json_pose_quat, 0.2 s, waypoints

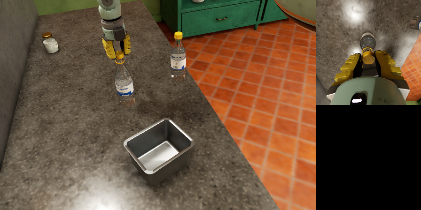R 385 443 1005, 1 -1 -100, 24 -97 1, 25. Camera -350 483 1420, 71 -16 -68, -27 -96 -5
{"arm": {"position": [0.385, 0.443, 1.005], "rotation": [0.004, 0.993, 0.121, 0.003], "gripper": 0.025}}

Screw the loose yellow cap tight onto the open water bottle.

{"arm": {"position": [0.386, 0.444, 0.995], "rotation": [0.001, 0.993, 0.121, 0.004], "gripper": 0.007}}
